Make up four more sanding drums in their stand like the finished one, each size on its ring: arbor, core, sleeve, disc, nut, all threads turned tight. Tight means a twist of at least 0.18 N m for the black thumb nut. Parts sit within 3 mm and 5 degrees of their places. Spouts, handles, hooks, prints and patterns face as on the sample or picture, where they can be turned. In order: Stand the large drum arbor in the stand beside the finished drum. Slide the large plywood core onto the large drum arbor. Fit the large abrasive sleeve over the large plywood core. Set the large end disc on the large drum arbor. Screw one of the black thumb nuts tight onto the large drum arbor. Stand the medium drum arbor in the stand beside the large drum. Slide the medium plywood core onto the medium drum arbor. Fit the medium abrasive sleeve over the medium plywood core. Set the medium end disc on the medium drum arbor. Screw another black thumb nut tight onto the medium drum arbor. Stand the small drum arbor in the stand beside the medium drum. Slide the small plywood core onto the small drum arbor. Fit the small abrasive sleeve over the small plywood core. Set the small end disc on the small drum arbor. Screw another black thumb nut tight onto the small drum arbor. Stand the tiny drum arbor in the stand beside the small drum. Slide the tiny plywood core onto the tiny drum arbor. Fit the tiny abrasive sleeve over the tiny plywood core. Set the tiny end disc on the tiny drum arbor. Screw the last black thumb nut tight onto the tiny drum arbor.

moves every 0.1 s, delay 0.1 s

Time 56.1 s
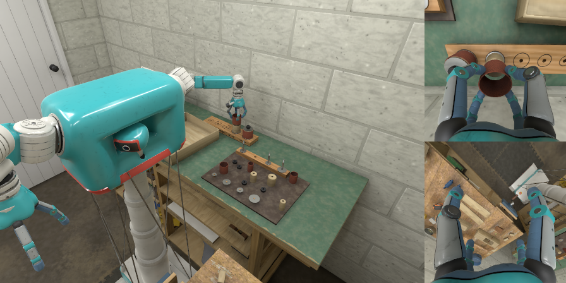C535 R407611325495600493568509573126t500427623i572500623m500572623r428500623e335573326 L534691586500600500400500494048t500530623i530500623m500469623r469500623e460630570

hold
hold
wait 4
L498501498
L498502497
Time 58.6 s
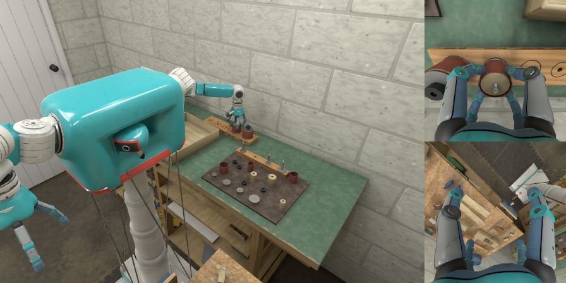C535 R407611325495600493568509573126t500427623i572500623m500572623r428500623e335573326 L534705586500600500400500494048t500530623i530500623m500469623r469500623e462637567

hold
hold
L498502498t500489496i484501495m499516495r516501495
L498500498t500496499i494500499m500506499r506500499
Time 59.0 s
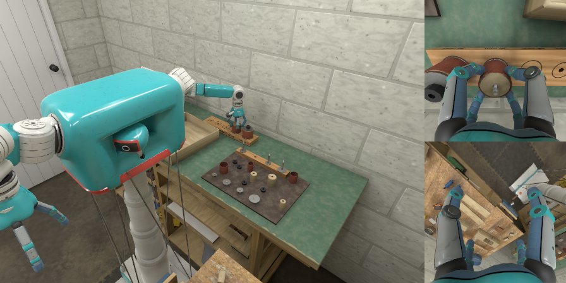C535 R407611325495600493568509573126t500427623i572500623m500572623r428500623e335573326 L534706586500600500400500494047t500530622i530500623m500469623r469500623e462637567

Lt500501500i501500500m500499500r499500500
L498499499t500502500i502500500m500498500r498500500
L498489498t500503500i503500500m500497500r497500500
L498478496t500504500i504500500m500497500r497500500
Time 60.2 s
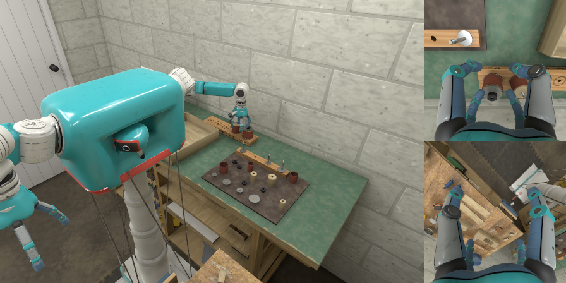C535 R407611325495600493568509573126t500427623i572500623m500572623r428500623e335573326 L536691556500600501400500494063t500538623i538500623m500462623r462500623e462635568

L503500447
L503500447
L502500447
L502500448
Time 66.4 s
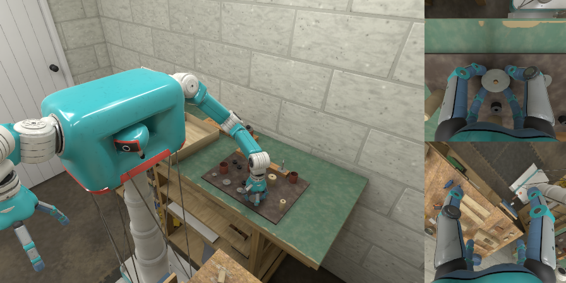C535 R407611325495600493568509573126t500427623i572500623m500572623r428500623e335573326 L544718449499600500400499495045t500530623i529500623m500472623r471500623e517659514

L498483501
L497473508
L496467519
L495468531
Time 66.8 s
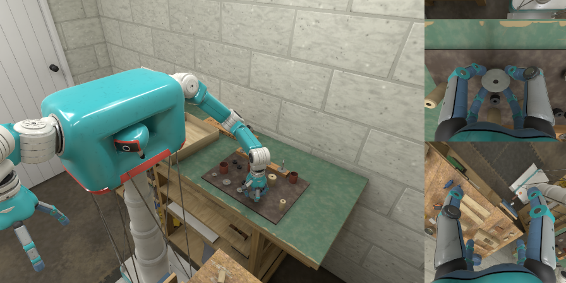C535 R407611325495600493568509573126t500427623i572500623m500572623r428500623e335573326 L544711451499600500400499495045t500530623i529500623m500472623r471500623e519657517

L495474540
L495481546
L494486548
L494490549
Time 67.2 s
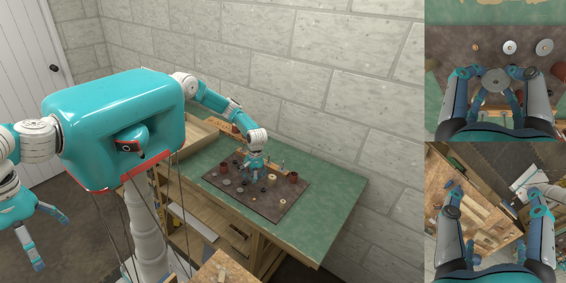C535 R407611325495600493568509573126t500427623i572500623m500572623r428500623e335573326 L543699468500600500400499495045t500530623i529500623m500472623r471500623e516648534

L494492550
L494494549
L495494549
L495494549
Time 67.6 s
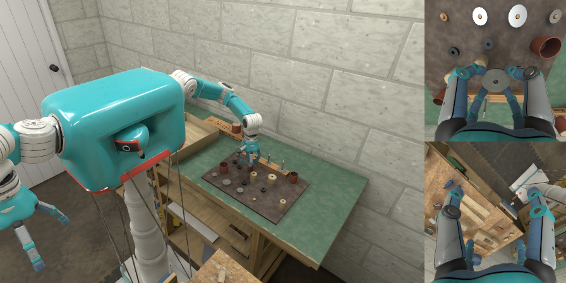C535 R407611325495600493568509573126t500427623i572500623m500572623r428500623e335573326 L541696488500600499400500495045t500530623i529500623m500472623r471500623e507635553

L494494550
L494494550t500493498i490501497r510501497
L495494550i490501497r510501497
L494494550i490501497r510501497
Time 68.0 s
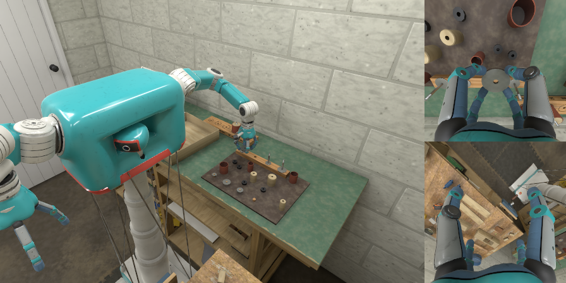C535 R407611325495600493568509573126t500427623i572500623m500572623r428500623e335573326 L539692513500600499400500495045t500530623i529500623m500472623r471500623e493622566

L494494550i490502497m500508498r510502497
L495494551i490502497r510502497e465506507
L495494550i490502497r510502497e464524501
L494494550i490502497r510502497e469530496
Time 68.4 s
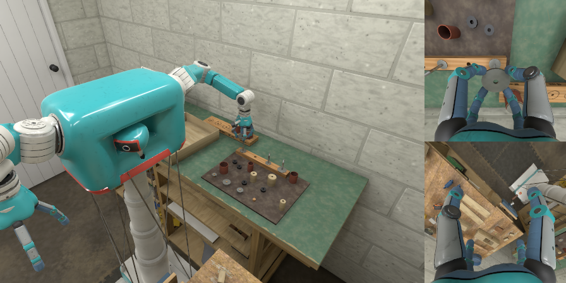C535 R407611325495600493568509573126t500427623i572500623m500572623r428500623e335573326 L538690533500600500400500494045t500530623i529500623m500472623r471500623e477618572

L495494549i490502497r510502497e478526494
L495495549i490502497r510502497e486521494
L495496549i490502497r510502497e494515495
L495499549i490502497r510502497
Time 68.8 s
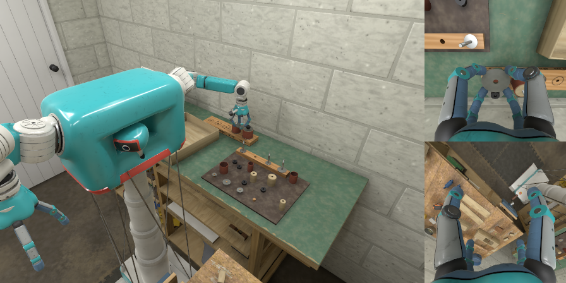C535 R407611325495600493568509573126t500427623i572500623m500572623r428500623e335573326 L536687559499600500400499494045t500530623i529500623m500472623r471500623e463628571

L495504549i490502497r509502497
L496511543i490502497r509502497
L497518532501501499500i490502497r509502497
L498520518i490502497r509502497
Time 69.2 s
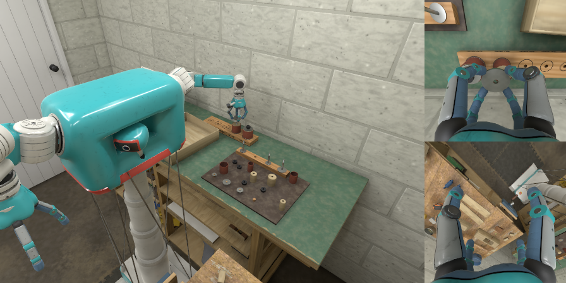C535 R407611325495600493568509573126t500427623i572500623m500572623r428500623e335573326 L534688578499600499400499494045t500530623i529500623m500472623r471500623e460628571

L498516507i490502497r509502497
L499511500t500493497i490502497r509502497
L499507498i490502497r509502497
L499504498i490502497r509502497
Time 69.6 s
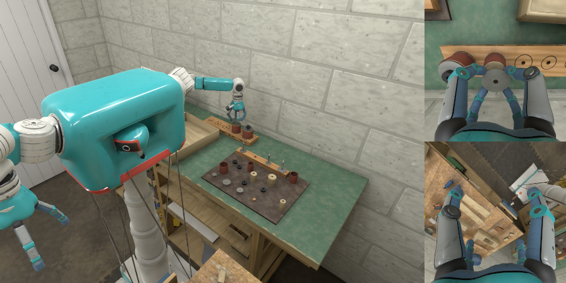C535 R407611325495600493568509573126t500427623i572500623m500572623r428500623e335573326 L534695586500600500400500495045t500530623i529500623m500472623r471500623e461630570

Lt500493498i490502497r509502497
Li490502497r509502497
Li490502497r509502497
Li490502497r509502497
Li490502497r509502498
Li490502497r509502498
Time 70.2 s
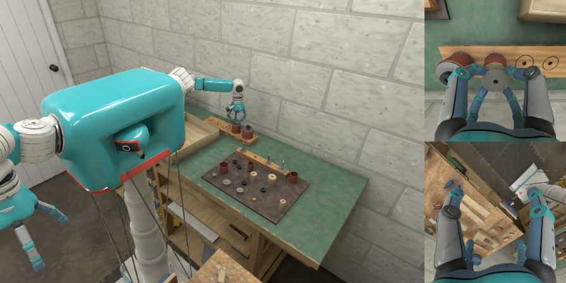C535 R407611325495600493568509573126t500427623i572500623m500572623r428500623e335573326 L534697586500600500400500495045t500530622i529500623m500472623r471500623e461631570

Li490502497r509502498
Li490502497r510502497
Li490502497r510502497
Li490502497r510502497
Li490502497r510502497
Li490502497r510503497
Li490503497r510503497
L498500497i490503497r510503497
Li490503497r510503497
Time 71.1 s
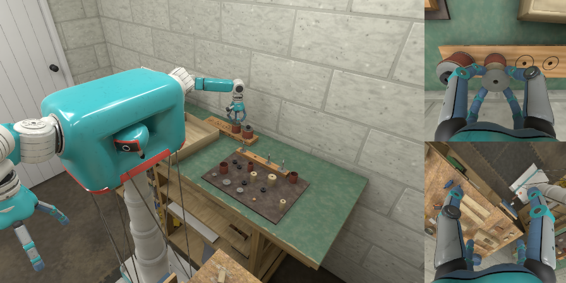C535 R407611325495600493568509573126t500427623i572500623m500572623r428500623e335573326 L534697586500600500400500495045t500530622i529500623m500472623r471500623e461631570

Li490503497r510503497
Li490503497m500508498r510503497
L499501499i490503497r510503497
L499502498i490503497r510503497
L500502498i490503497r510503497
L500503498i490503497r510503497
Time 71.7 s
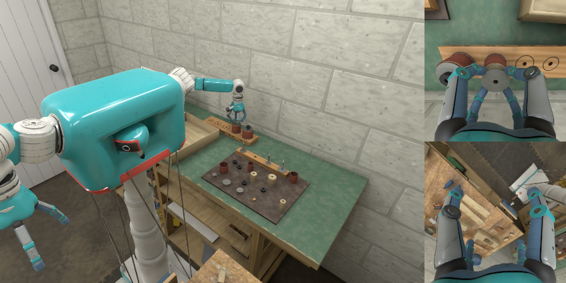C535 R407611325495600493568509573126t500427623i572500623m500572623r428500623e335573326 L534697586500600500400500495045t500530622i529500623m500472623r471500623e461631569

L499503498i490503497r510503497
L498503498i490503497r510503497
L498503498i490503497r510503497
L498503498i490503497r510503497
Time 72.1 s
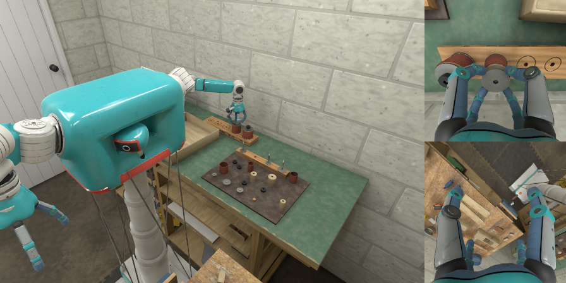C535 R407611325495600493568509573126t500427623i572500623m500572623r428500623e335573326 L534699586500600500400500495045t500530622i529500623m500472623r471500623e461632569

Li490503497r510503497
L499501498i490503497r510503497
Li490503497r510503497
Li491503497r510503497
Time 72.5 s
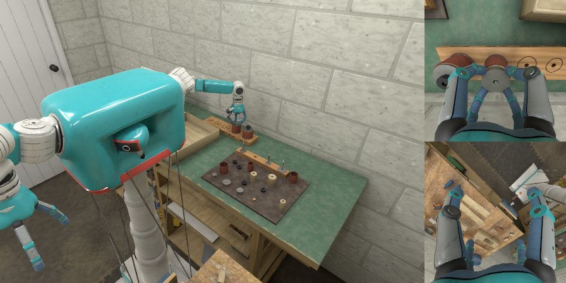C535 R407611325495600493568509573126t500427623i572500623m500572623r428500623e335573326 L534700586500600500400500495045t500530622i529500623m500472623r471500623e461632569

Li491503497r510503497
L498500498i491503497r510503497
L498503498i491503497r510503497
L498506498i491503497r510503497
L499506499i491503497r510503497
Li491503497r510503497
L498501498i491503497r510503497
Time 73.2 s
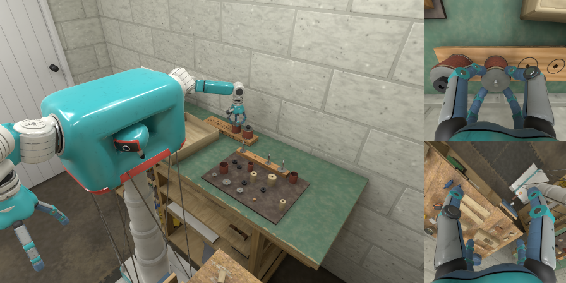C535 R407611325495600493568509573126t500427623i572500623m500572623r428500623e335573326 L534701586500600500400500495045t500530622i529500623m500472623r471500623e462633569

Li490503497r509503497
Li490503497r509503497
Li490503497r509503497
L499501498t500494498i493502498m500506498r507502498
Lt500498500i498501500m500502500r503501500
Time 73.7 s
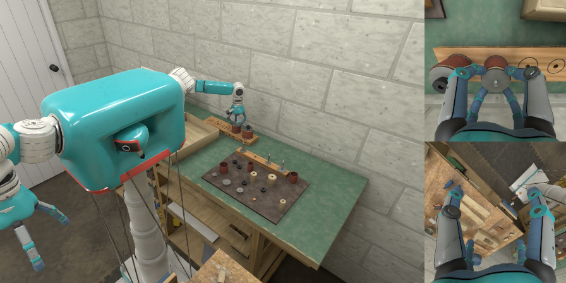C535 R407611325495600493568509573126t500427623i572500623m500572623r428500623e335573326 L534701586500600500400500495045t500530622i529500623m500472623r471500623e462633569

L499500498t500501500i501500500m500499500r499500500
Lt500502500i502500500m500498500r498500500
L499499498t500503500i503500500m500497500r497500500
L498492498t500504500i504500500m500496500r496500500
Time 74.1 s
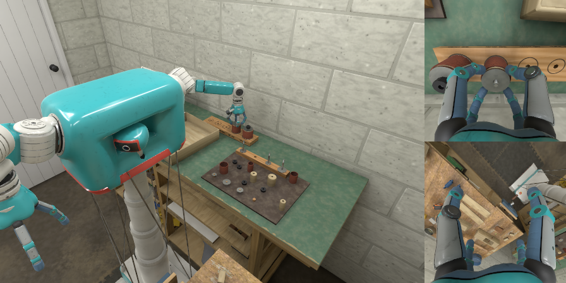C535 R407611325495600493568509573126t500427623i572500623m500572623r428500623e335573326 L534701586500600500400500495048t500531623i531500623m500470624r469500623e462633569

L498485496500499500500i504500500m500495500r496500500
L497482487500496500500i504500500m500495500r496500500
L497481477500493500500
L496485468500490500500t500501500
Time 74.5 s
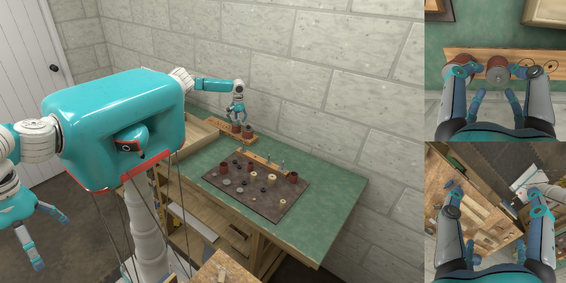C535 R407611325495600493568509573126t500427623i572500623m500572623r428500623e335573326 L534696584500600500400500492056t500535623i535500623m500465624r465500623e460631569

L495490462500488500500
L494494459499486500500
L495497459499484500500
L495499458499483501500
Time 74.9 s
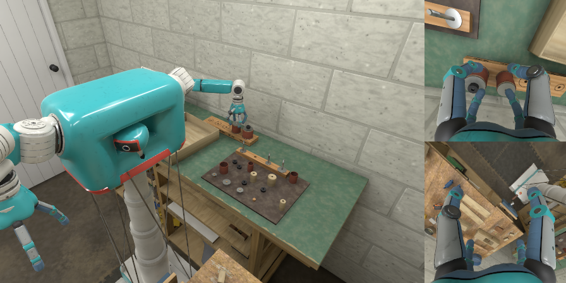C535 R407611325495600493568509573126t500427623i572500623m500572623r428500623e335573326 L532691569500600501403500475059t500536623i536500623m500464624r464500623e457632569

L495499458500482501500
L495500459500481500500
L495501459500481500500
L495501459499481500500
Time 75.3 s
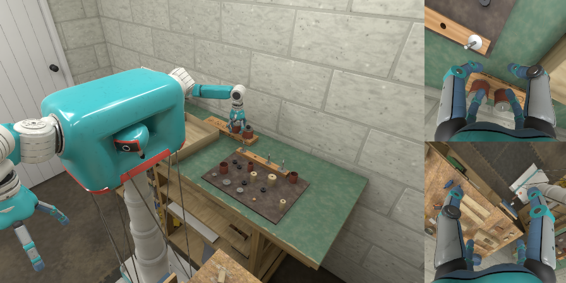C535 R407611325495600493568509573126t500427623i572500623m500572623r428500623e335573326 L531690551500600500414500450059t500536623i536500623m500464624r464500623e458639566

L495502459499481500500
L495504459500481500500e516512492
L495506459500482500500e519502499
L495509461500483500500e519502498
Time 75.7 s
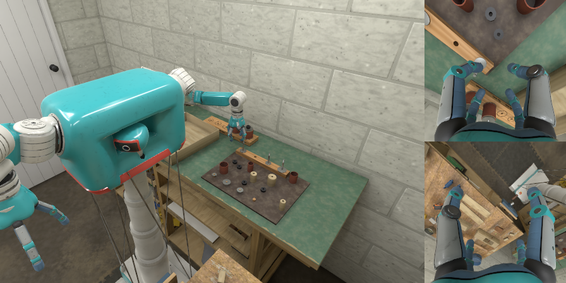C535 R407611325495600493568509573126t500427623i572500623m500572623r428500623e335573326 L529691533500600500431500427059t500536623i536500623m500464624r464500623e462646561

L496513465500484500500e515512491
L496517472499486501500
L496519479499487501500
L497517487500491500500
